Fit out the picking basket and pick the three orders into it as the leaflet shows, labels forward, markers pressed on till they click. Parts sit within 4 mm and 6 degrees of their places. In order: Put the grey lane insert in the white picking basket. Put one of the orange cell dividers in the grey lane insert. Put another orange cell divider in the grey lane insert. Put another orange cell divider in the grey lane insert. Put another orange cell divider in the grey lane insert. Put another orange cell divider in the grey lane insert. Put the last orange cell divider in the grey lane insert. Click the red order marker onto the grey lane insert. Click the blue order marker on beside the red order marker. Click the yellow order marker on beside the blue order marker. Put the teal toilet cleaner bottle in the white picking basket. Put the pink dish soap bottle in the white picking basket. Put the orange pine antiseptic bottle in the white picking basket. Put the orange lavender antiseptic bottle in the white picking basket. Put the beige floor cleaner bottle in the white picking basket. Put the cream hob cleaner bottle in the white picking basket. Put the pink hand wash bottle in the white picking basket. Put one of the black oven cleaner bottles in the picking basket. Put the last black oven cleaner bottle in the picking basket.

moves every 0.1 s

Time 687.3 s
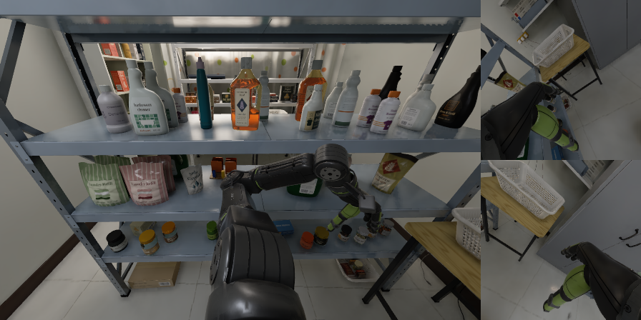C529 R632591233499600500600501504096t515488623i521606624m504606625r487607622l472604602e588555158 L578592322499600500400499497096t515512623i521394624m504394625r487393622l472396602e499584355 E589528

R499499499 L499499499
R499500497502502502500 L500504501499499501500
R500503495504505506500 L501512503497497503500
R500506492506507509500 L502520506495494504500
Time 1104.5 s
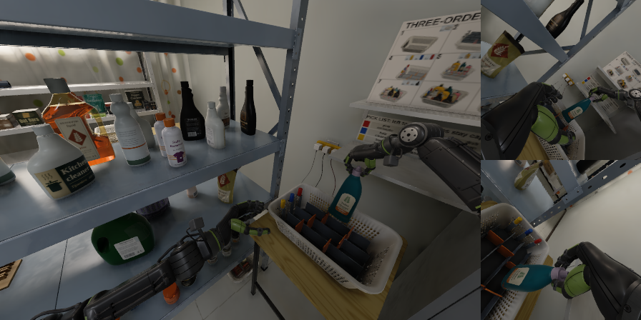C530 R614586376524595520438500578023t515527624i524564626m506565625r490543556l478542551e623563279 L519595329600505506506501400073t515498624i521409625m504409625r488408621l472407608e408613266 E493530

R500503496500498500500
R500506496500498499500
R500511496500498499500
R500515496
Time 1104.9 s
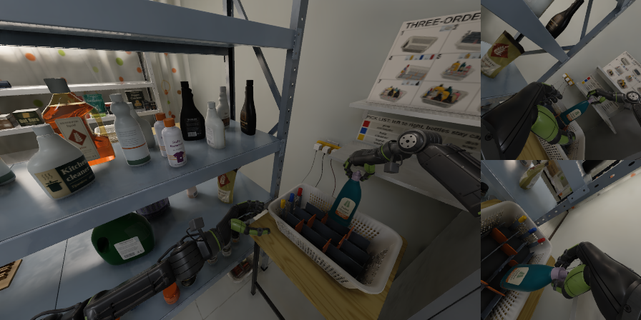C530 R614592375524595520435501576023t515527624i524564626m506565626r490543556l478542551e624565277 L519595329600505506506501400073t515498624i521409625m504409625r488408621l472407608e408613266 E493530

R500518497500499500500
R499521497500498500500
R498523497500498499500e502502497
R497522499e500504500
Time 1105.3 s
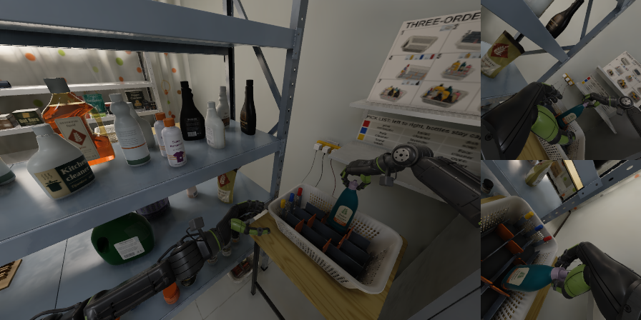C530 R614603374524595520434501575023t515527624i524564626m506565625r490543556l478542551e625567275 L519595329600505506506501400073t515498624i521409625m504409625r488408621l472407608e408613266 E493530

R497520500499500499500e498505502
R496518500t500517495e497506504
R496513500500500499500e498505503
R497510499500500498500t500516496
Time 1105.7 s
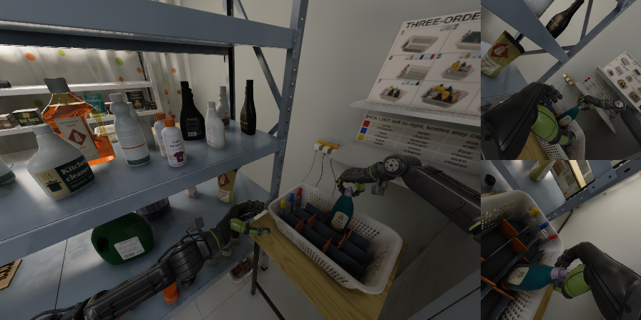C530 R613611375525595519434503575023t515527624i524564626m506565626r490543556l478542551e624569275 L519595329600505506506501400073t515498624i521409625m504409625r488408621l472407608e408613266 E493530

R498505499
R498502499499500499500
R498499499
hold
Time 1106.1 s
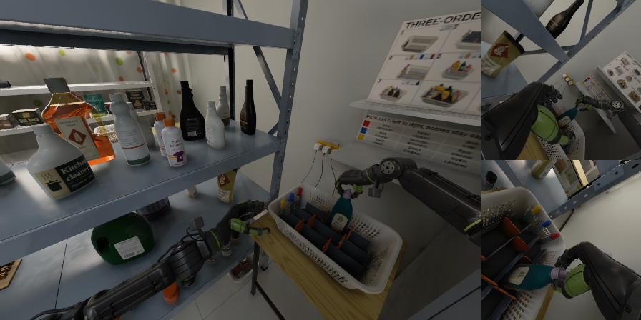C530 R613614376527595518434504575023t515527624i524564626m506565625r490543556l478542551e624570276 L519595329600505506506501400073t515498624i521409625m504409625r488408621l472407608e408613266 E493530

hold
hold
hold
hold
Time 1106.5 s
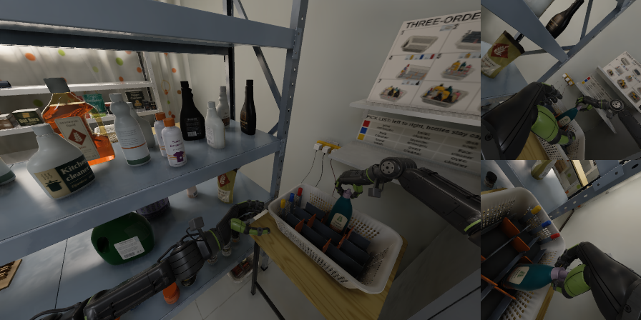C530 R613614376526595518434504575023t515527624i524564626m506565625r490543556l478542551e624570276 L519595329600505506506501400073t515498624i521409625m504409625r488408621l472407608e408613266 E493530

hold
hold
hold
hold
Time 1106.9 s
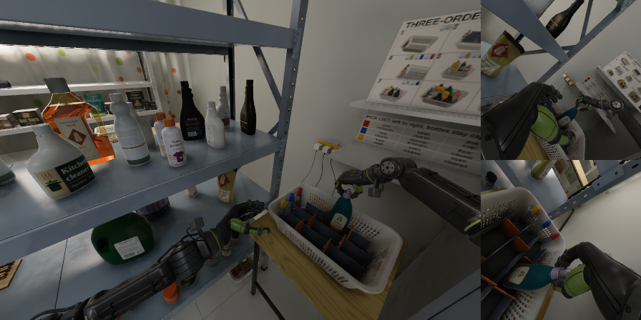C530 R613614376526595518434504575023t515527624i524564626m506565625r490543556l478542551e624570276 L519595329600505506506501400073t515498624i521409625m504409625r488408621l472407608e408613266 E493530

hold
hold
R499497498
R499498497
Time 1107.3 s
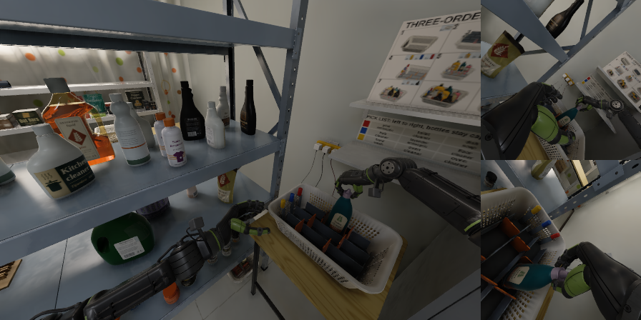C530 R613614375526595518434504575023t515527624i524564626m506565625r490543556l478542551e624570276 L519595329600505506506501400073t515498624i521409625m504409625r488408621l472407608e408613266 E493530

R499500497
R499501497
R498501497
R498501498
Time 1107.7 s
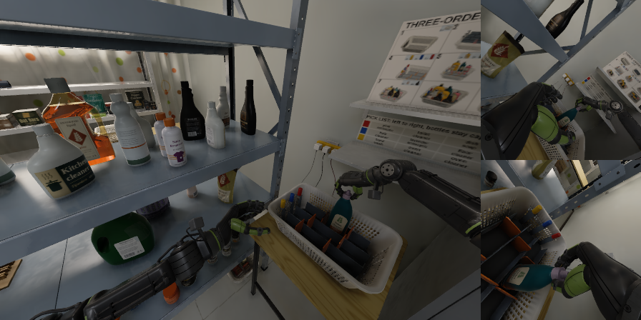C530 R613615375526595519434504575023t515527624i524564626m506565625r490543556l478542551e624570275 L519595329600505506506501400073t515498624i521409625m504409625r488408621l472407608e408613266 E493530

hold
R500500498
hold
hold
R500496498t501517495
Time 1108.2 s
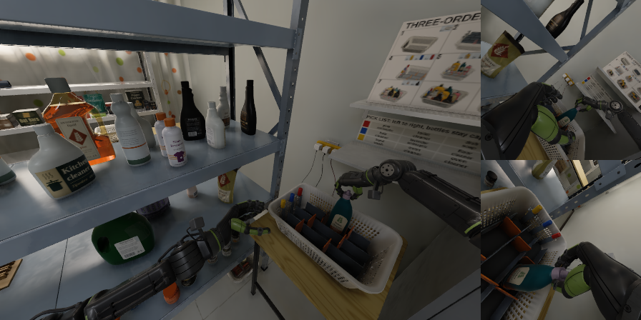C530 R613615375526595518434504575023t515527624i524564626m506565625r490543556l478542551e625570276 L519595329600505506506501400073t515498624i521409625m504409625r488408621l472407608e408613266 E493530

R499493498t501520494i499491497m500490496
R499493499t502521493
Rt501521493
Ri498491497
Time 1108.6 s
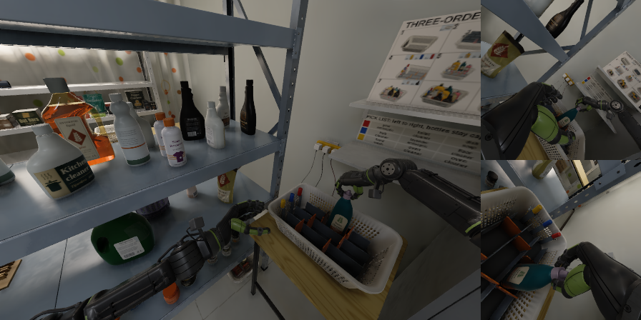C530 R613615375527595518434504575023t516527624i524564625m507565625r490543556l478542551e624570275 L519595329600505506506501400073t515498624i521409625m504409625r488408621l472407608e408613266 E493530

hold
hold
hold
hold
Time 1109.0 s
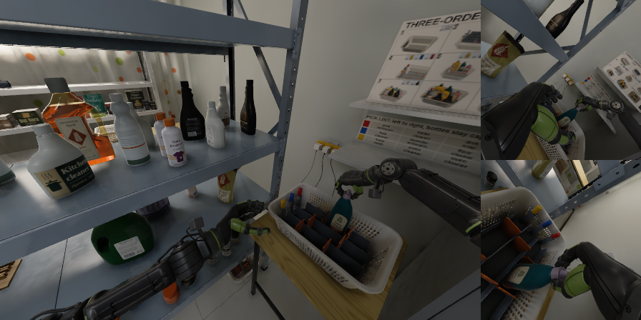C530 R613614375526595518434504575023t516527624i524564625m507565625r490543556l478542551e624570275 L519595329600505506506501400073t515498624i521409625m504409625r488408621l472407608e408613266 E493530

R499495499
hold
hold
hold
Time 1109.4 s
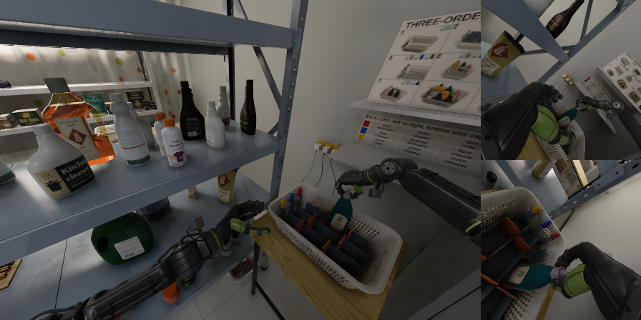C530 R613614375526595518434504575023t516527624i524564625m507565625r490543556l478542551e624570275 L519595329600505506506501400073t515498624i521409625m504409625r488408621l472407608e408613266 E493530

hold
R498496498
R498496497
R499497497500501500500
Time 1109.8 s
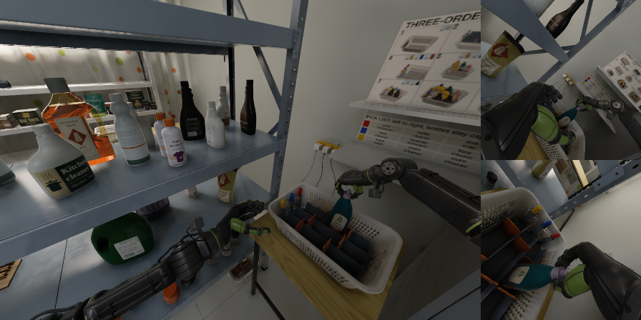C530 R613614375526595518434504575023t516527624i524564625m507565625r490543556l478542551e624570275 L519595329600505506506501400073t515498624i521409625m504409625r488408621l472407608e408613266 E493530

R499498497
R499499497500501500500
R499499497
R498500498
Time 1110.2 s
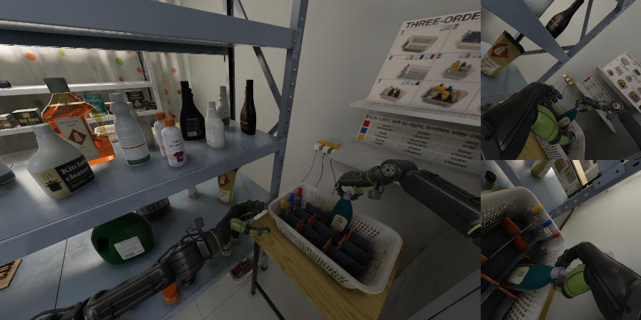C530 R613615374526595518435504576023t516527624i524564625m507565625r490543556l478542551e625570275 L519595329600505506506501400073t515498624i521409625m504409625r488408621l472407608e408613266 E493530

R498500498
hold
hold
hold
hold
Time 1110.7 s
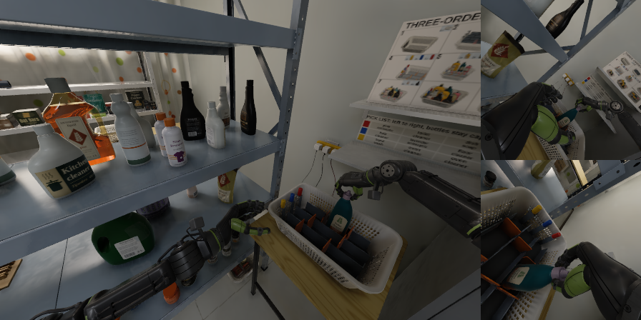C530 R613615375526595518435504576022t516528624i523564625m507566625r490543556l478542551e625570275 L519595329600505506506501400073t515498624i521409625m504409625r488408621l472407608e408613266 E493530

hold
R500501498
R501502497
R501502497m499488495
Rt501521493i498489497
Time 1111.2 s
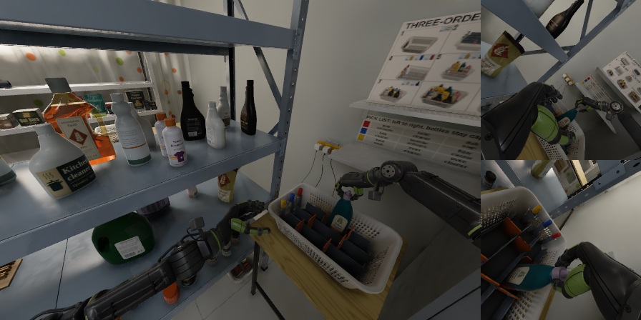C530 R613615375526595518435503576022t515528624i523564625m506565625r490543556l478542551e625570275 L519595329600505506506501400073t515498624i521409625m504409625r488408621l472407608e409613266 E493530

hold
hold
R499499499500500500500
hold
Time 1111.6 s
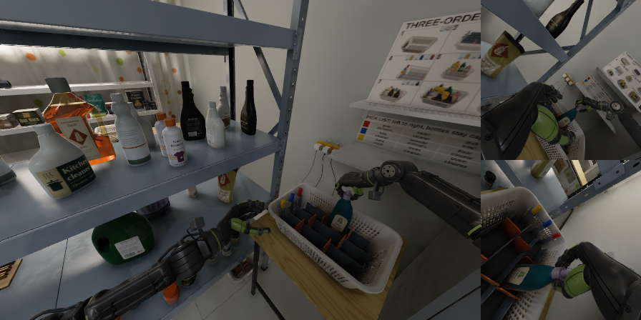C530 R613615375526595518435503576022t515528624i523564626m506565625r490543556l478542551e625570275 L519595329600505506506501400073t515498624i521409625m504409625r488408621l472407608e409613266 E493530

hold
hold
R499498499
hold
hold
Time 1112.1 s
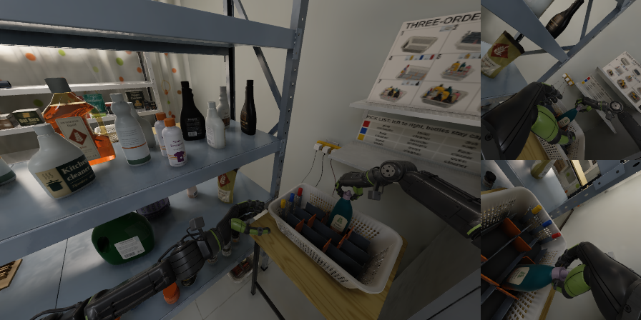C530 R613615375526595518435503576022t515528624i523564626m506565625r490543556l478542551e625570275 L519595329600505506506501400073t515498624i521409625m504409625r488408621l472407608e408613266 E493530

hold
Rt501519494i499490497m500489496
Rt500509498i500496499m500495498
Rt500499500i500501500m500501500
Rt500497500i499503500m500502500
Rt500496500i499504500m500504500
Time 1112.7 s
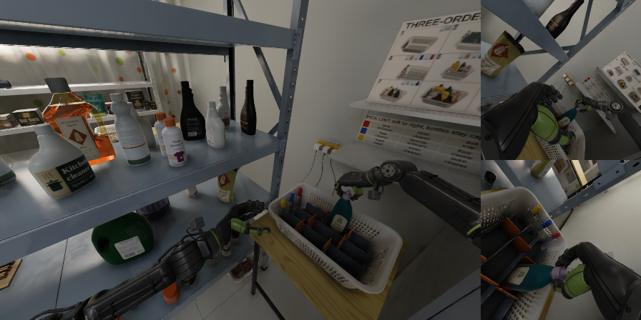C530 R613615375526595518435503576027t515526624i523567626m506568626r490543556l478542551e625570275 L519595329600505506506501400073t515498624i521409625m504409625r488408621l472407608e408613266 E493530

Rt500489500i500512500m500511500r500499502l500499501
Rt500491500i500513499m500511499r500500504l501498505
Ri501509499r500499504l500499504
Ri501502500m500501500r500498507l500499503
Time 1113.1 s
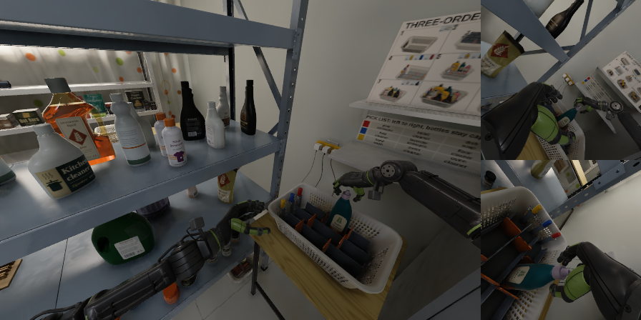C530 R613615375526595518435503576048t515516624i523580625m506579625r490542560l478540555e625570275 L519595329600505506506501400073t515498624i521409625m504409625r488408621l472407608e408613266 E493530

Ri501498500r500498505l501498503
Rr500500503l501498503
R499493498r500500502
R499485497500500499500l500500502
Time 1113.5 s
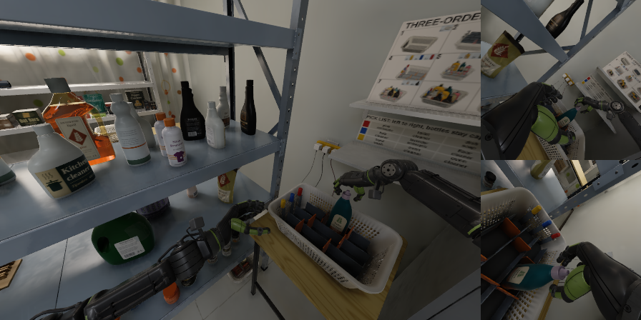C530 R613614374526595518435504576047t515516624i524578625m506578625r490541565l479538558e625570275 L519595329600505506506501400073t515498624i521409625m504409625r488408621l472407608e408613266 E493530

R498478497
R497474497
R498474498l500501501
R498478499
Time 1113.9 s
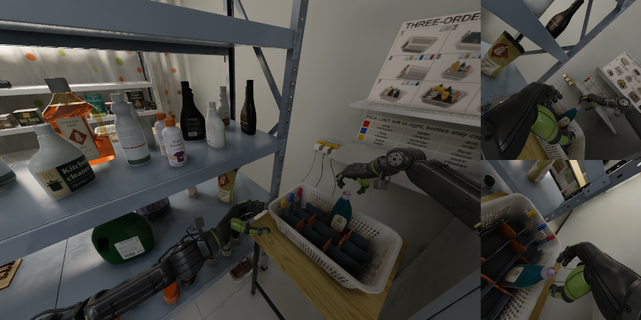C530 R613603374527595518435504576047t515516624i524578625m506578625r490541565l478539559e625568275 L519595329600505506506501400073t515498624i521409625m504409625r488408621l472407608e408613266 E493530

R498485499
hold
hold
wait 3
R498498499
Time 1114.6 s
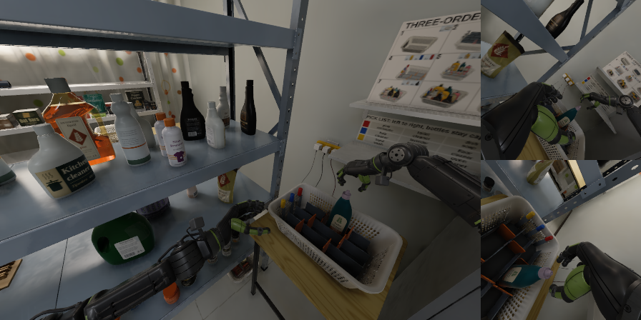C530 R613601374527595518435504576047t515516624i524578625m506578625r490541565l478539560e625567275 L519595329600505506506501400073t515498624i521409625m504409625r488408621l472407608e408613266 E493530

hold
hold
R490493496500501501500 L497503493
R479489493500501503500 L495507486500499500500
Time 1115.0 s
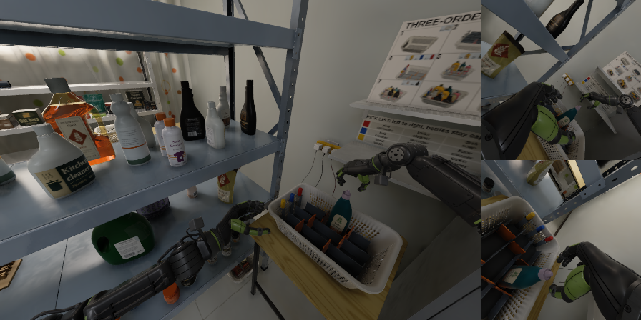C530 R611600373526595518435504576047t515516624i524578625m506578625r490541565l478539560e625567275 L519596328600505506506501400073t515498624i521409625m504409625r488408621l472407608e408613265 E493530

R467492489499502504500 L492509481
R457499486499502505500 L490511478500499499500
R453502485499502505500 L488514477500498499500
R453502485498503505500 L486515479500498499500
